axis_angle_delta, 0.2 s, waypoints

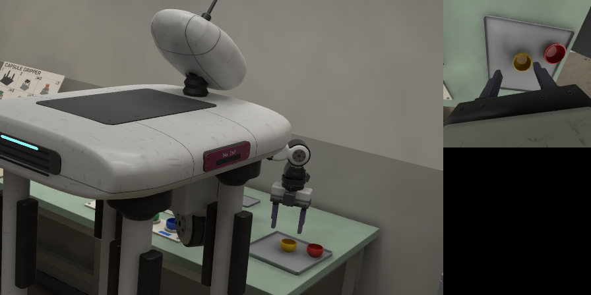R 680 10 937, 0 1 -100, 32 -95 -1, 66. Base. Camera -848 -763 1610, 80 54 -26, 58 -81 10

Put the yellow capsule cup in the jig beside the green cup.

position: 0.5 -1.2 -1.7; rotation: -0.64 -0.77 -0.09 0.3
base: 0.0 0.0 0.0
